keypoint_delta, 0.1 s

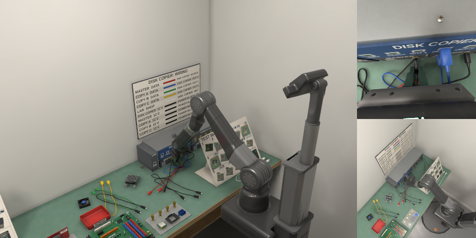R -60 1147 1727, -27 91 32, 76 0 65, 10. Base. Camera 1189, -2 44 90, 100 4 0

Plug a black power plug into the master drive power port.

R496499502508500507493500494 B500500500
